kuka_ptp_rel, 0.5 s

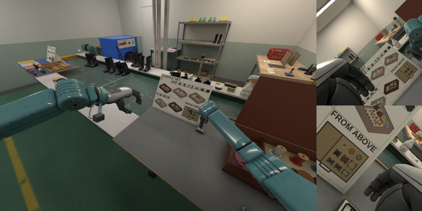R joints 48 23 -36 76 7 -86 62, 606 -291 79, 0 1 -100, 77 -63 -1, 45, tips 15 17 124, 21 77 126, 4 77 126. L joints 77 55 -67 121 60 -46 29, 500 109 304, 31 -28 -91, -66 62 -42, 41, tips 15 -19 124, 21 -75 125, 4 -75 125. Torso joints 392. Base. Head 0 37. Camera 129 0 591, 80 0 -60, 0 -100 0

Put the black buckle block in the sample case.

R: PTP_REL {A1 -0.09, A2 -0.49, A3 -0.19, A4 -1.56, A5 -0.38, A6 1.37, A7 0.16}
R: GRIP(45.9)
L: GRIP(41.6)
